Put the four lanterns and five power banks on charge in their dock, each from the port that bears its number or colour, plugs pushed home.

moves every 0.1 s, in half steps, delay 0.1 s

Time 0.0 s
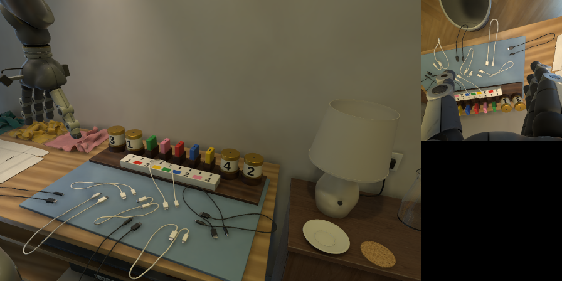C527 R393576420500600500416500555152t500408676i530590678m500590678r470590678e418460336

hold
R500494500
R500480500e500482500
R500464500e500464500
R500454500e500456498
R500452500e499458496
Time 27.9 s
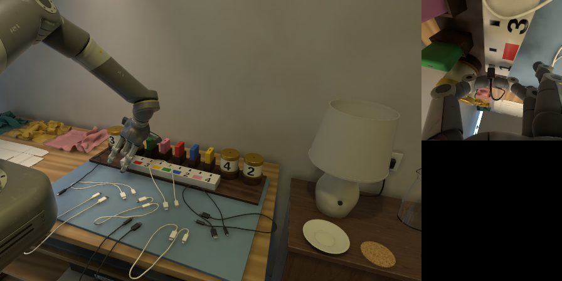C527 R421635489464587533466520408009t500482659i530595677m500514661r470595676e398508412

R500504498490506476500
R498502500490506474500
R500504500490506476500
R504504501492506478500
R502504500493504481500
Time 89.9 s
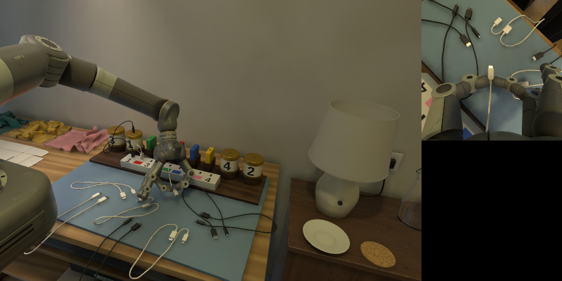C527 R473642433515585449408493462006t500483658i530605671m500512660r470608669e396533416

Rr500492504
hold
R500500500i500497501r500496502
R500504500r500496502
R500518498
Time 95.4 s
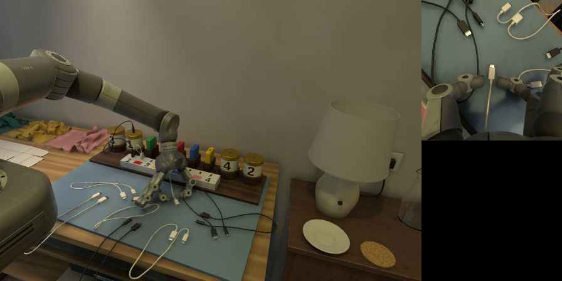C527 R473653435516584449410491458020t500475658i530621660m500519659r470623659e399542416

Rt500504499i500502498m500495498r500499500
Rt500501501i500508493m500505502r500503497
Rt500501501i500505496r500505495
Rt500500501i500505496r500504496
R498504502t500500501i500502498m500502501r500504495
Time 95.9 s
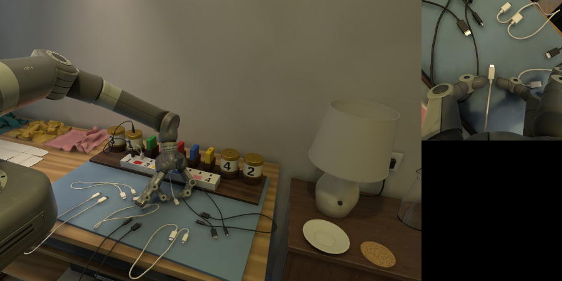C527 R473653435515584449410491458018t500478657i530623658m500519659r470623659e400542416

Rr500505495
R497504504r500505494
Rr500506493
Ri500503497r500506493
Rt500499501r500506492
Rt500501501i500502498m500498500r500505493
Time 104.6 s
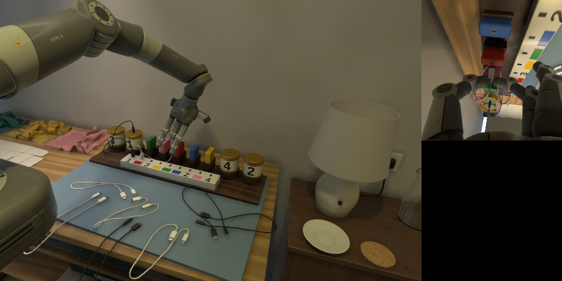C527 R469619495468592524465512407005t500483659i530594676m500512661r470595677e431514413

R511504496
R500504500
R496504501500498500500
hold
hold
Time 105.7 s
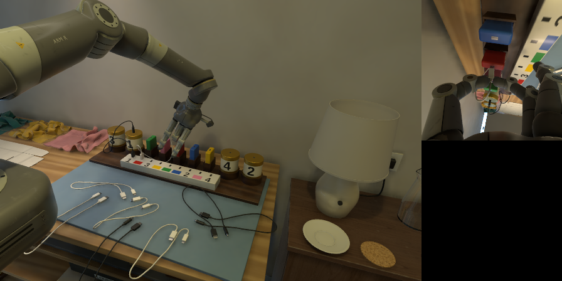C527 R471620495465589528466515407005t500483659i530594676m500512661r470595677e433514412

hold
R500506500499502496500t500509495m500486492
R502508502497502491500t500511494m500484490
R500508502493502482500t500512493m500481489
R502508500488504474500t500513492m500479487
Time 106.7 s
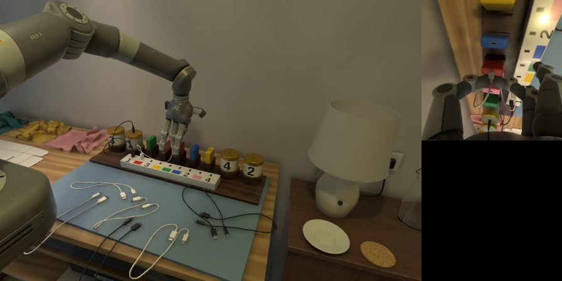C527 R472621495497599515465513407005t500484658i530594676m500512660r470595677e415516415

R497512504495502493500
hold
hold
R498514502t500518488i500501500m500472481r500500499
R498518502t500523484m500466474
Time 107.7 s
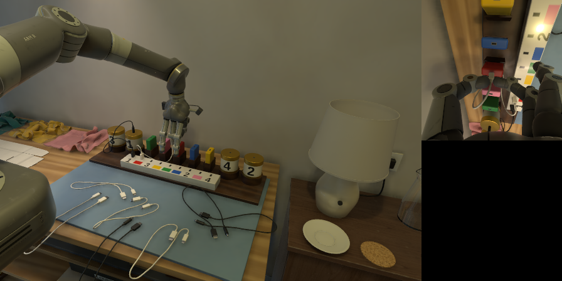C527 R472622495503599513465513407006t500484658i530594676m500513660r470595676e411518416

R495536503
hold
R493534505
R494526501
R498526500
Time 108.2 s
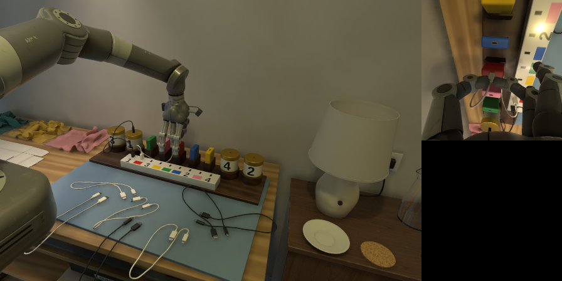C527 R471623495503599513465513407006t500483658i530594676m500512659r470595676e411519416

R502528498
R505528497
R505528497
hold
hold
R500522498t500521485i500503499m500468477r500503499
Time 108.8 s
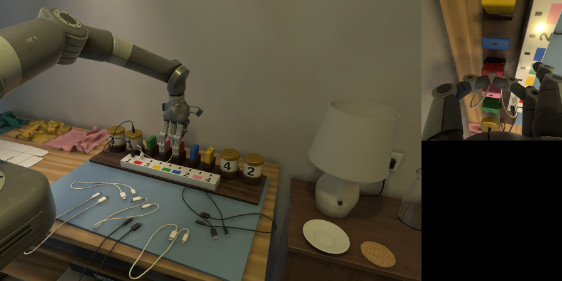C527 R472623495503599513466513407006t500483658i530594676m500512659r470595676e411519416

R498514498t500511492i500513493m500483489r500512494
R498506500t500498499i500524485m500502499r500522488
R500498500t500493501i500521487m500509501r500521487
R511490496t500492500i500515490m500511501r500516489
R522480492i500508494r500511491
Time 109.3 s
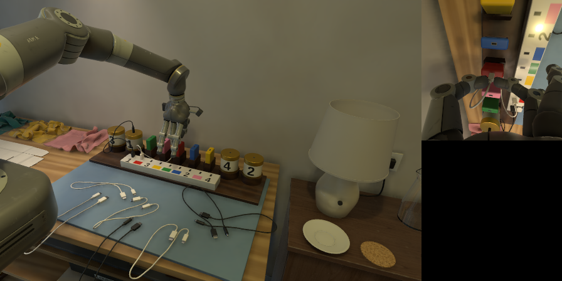C527 R472623495502599512465512407013t500480658i530617663m500516659r470616664e411519416

R528474489t500497500i500506495m500503501
R528470489
R520470491t500501500r500501499
R509474496t500501500
R502484498
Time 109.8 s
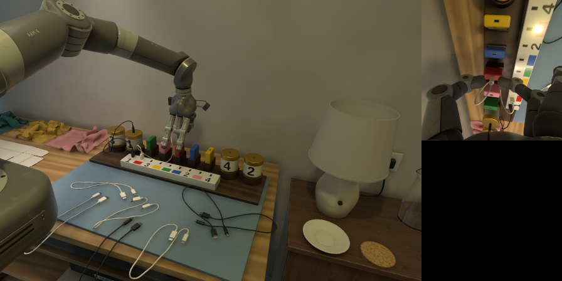C527 R478615493502599512465512407022t500476658i530624657m500522660r470624658e414514415

hold
Rr500502498
hold
R500500500
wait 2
R500488500
R500474500
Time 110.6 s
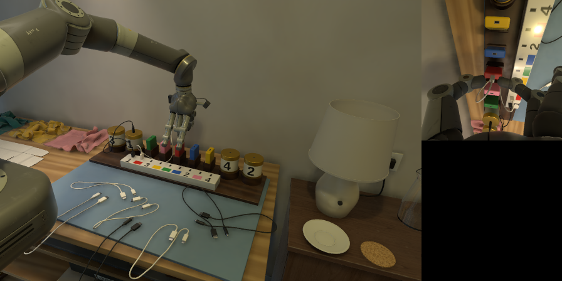C527 R478614493502599512465512407022t500476658i530624657m500521660r470623659e414513415

R500466500
R502464500
R502470500
R500482500
R500490500
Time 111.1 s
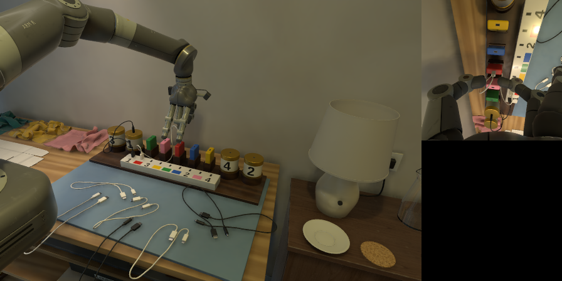C527 R478605493503599512465512407022t500476658i530624657m500521660r470623659e414509414

hold
R500500500
hold
B499500500
B491500500
B476500500
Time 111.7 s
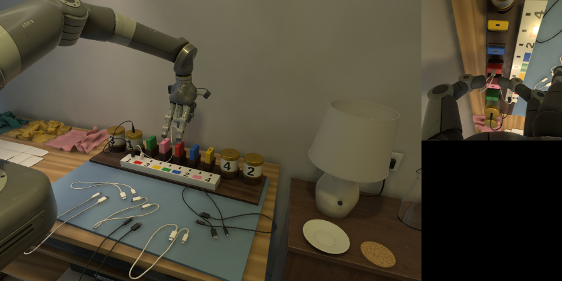C527 R478605492502599512465512407022t500476658i530624657m500521660r470623659e414508413

B461500500
B454500501
B454500501
B462500501
B477500501
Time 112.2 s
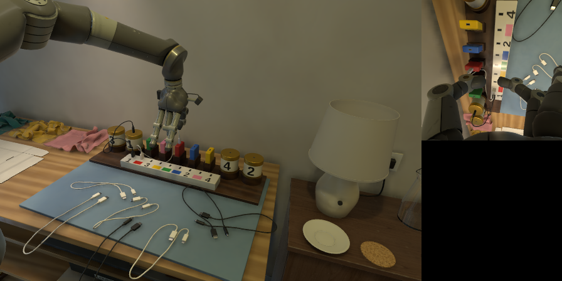C527 R471604471503599512465512407022t500476658i530624657m500521660r470623659e407508395

hold
hold
hold
hold
hold
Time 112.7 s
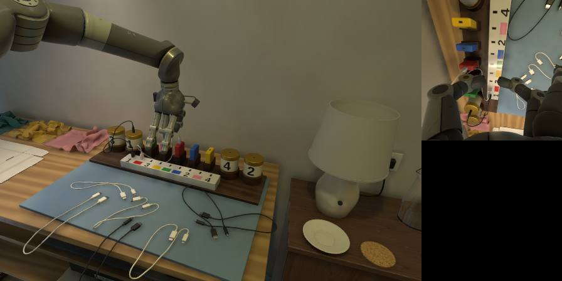C527 R469605469502599512465512407022t500476658i530624657m500521660r470623659e404508389

hold
hold
hold
hold
R495492485
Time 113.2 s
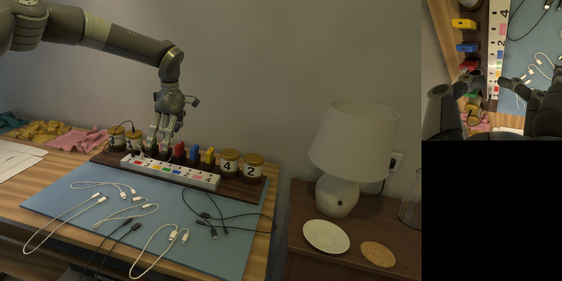C527 R469604468502599512465512407022t500476658i530624657m500521660r470623659e404508389

R488488467500498498500
R478488443503488494500
R471494426503478492500
R468502415504470489500
R468510409505464485500
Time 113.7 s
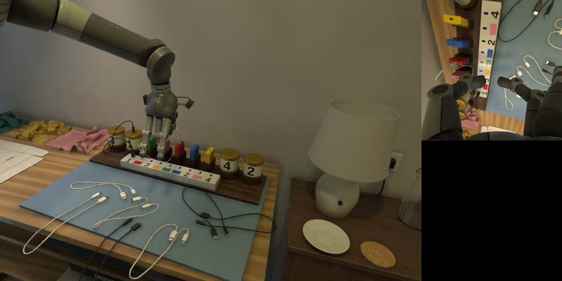C527 R464603455505599515477516404022t500476658i530624657m500521660r470623659e393498386

R466514409504460480500
R467514413504458478500e431464463
R470514417502458480500e441470465
R473514422500460480500e451472467
R473516424500460478500e438490471
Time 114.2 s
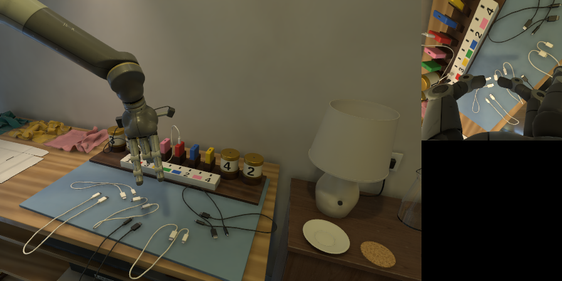C527 R455606431516596524519521404022t500476658i530624657m500521660r470623659e374486375

R469516421500460476500e413522474
R468518419498458475500e392560479
R468526417497456473500e390578476
R468538417497456471500e401584472
R473560426497458471500e414606479
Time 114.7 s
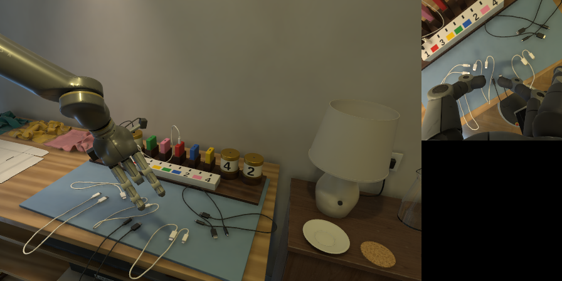C527 R447612408527591533559511420022t500476658i530624657m500521660r470623659e350494368

R480578442497460473500e428630485
R488590463496468477500e440644483
R493594481497474481500e458636482
R496584489500484488500
R497568491
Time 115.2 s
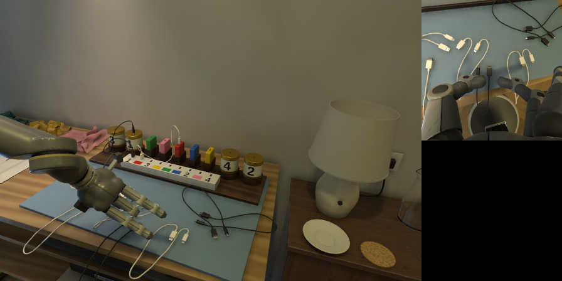C527 R443634397535585540582493443022t500476658i530624657m500521660r470623659e331529362

R497546495500500500500e499542496
R498528500e493530493
R498512500e493518493
Re496504497
hold
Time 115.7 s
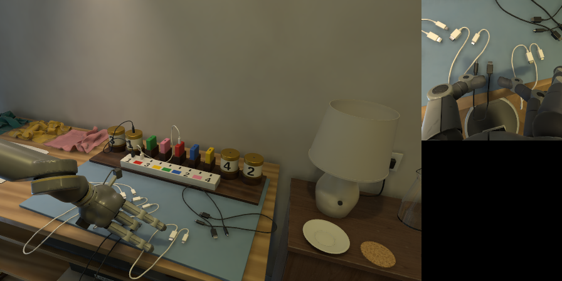C527 R443643396535584540582492444022t500476658i530624657m500521660r470623659e330542360

hold
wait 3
R503514505
R506526509
R508532512500502500500
R508532510
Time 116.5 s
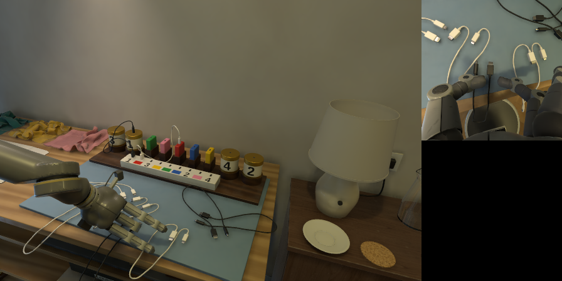C527 R443646397535584540582493444022t500476658i530624657m500521660r470623659e331544361

R505526507
R504520503
R502516500
R500512500
hold
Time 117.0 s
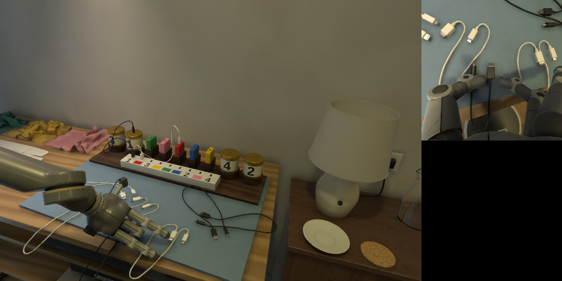C527 R445653398536584540582493443021t500477657i530624657m500521660r470623659e333550362

R500506502
hold
Rt500498502
Rt500502502m500495500r500502498
Rt500504501
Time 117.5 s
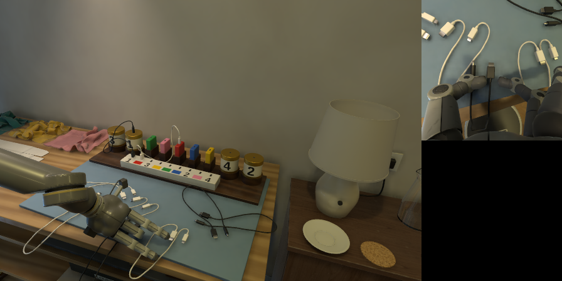C527 R445653398535584541582493443020t500478657i530624657m500521660r470623659e333550362

Rm500494500
Rt500503501m500494500
Rt500503501m500494500
Rt500498500m500499499
Rt500501498i500498502m500494496r500502498
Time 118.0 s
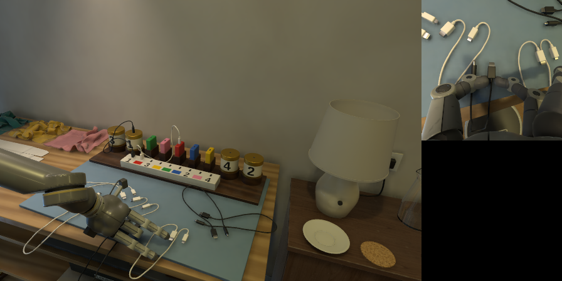C527 R445653398535584541582493443009t500482658i530624657m500515661r470622660e333550362

Rt500505497i500493506m500489493r500498502
Rt500508496m500486492r500494505
Ri500492506r500492506
Rt500509496i500492506m500485492r500492506
Ri500492506r500494504
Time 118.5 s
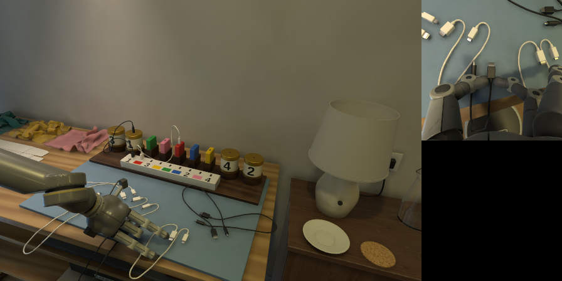C527 R445654398535584540582493443009t500481657i530617663m500514660r470616665e333550362

Ri500492505r500496503
Ri500492505r500497502
Ri500492505
Ri500492505r500497502
R499496504i500493504r500496503
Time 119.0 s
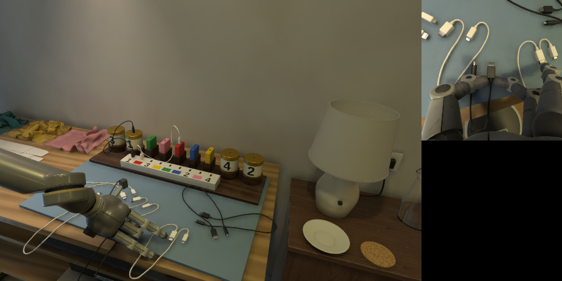C527 R445653398536584540581493442009t500482658i530605671m500514661r470611668e333550362

R499484504
R500470502
R500460502
R502462500i500498501
R502466500
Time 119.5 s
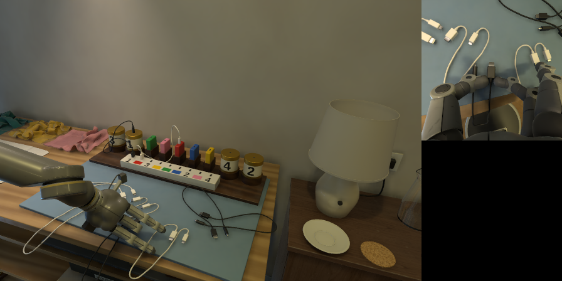C527 R445648398536584540582493443009t500481658i530599675m500514661r470607671e332546362

R500474500
R500482500
R500490500
hold
hold
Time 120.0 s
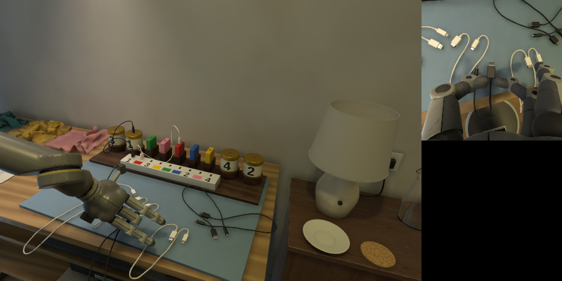C527 R445641399536584540582493443009t500481658i530597676m500514661r470607671e331541362

hold
hold
hold
hold
hold
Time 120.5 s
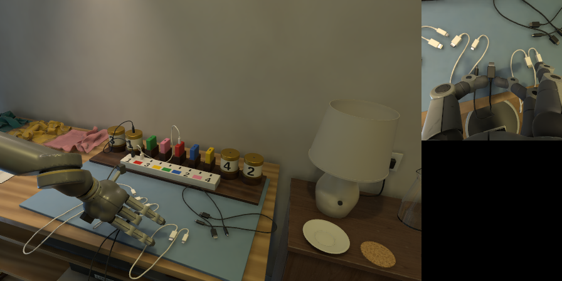C527 R445642399536584540582492443009t500481658i530597676m500514661r470607671e331541362

R500486500
R500474500
R500466500
R500464500
R500472500
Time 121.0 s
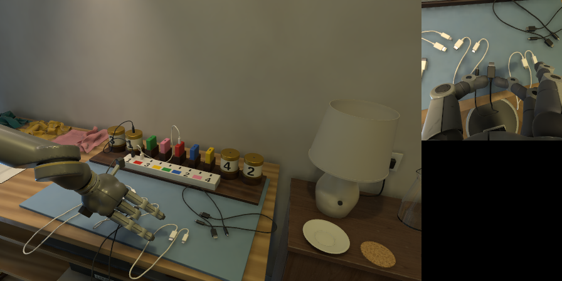C527 R445636399536584540582492443009t500481658i530597676m500514661r470607671e331537362

R500482500
R502492500
hold
hold
R500500500
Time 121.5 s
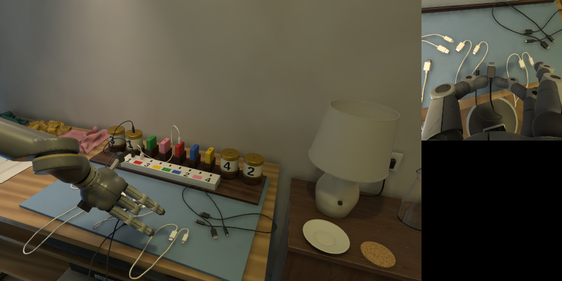C527 R445632399536584540582493443009t500481658i530597676m500514661r470607671e331533362

Rt500510494i500499500m500486493r500501499
hold
hold
Ri500498500m500486492 B506500500
B520500500
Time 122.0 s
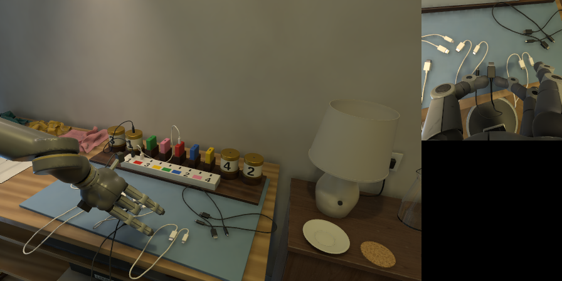C527 R445632399536584540582493443009t500482658i530596676m500514662r470603673e331533361

B535500500
B545500500
B547500500
B541500500
B529500500
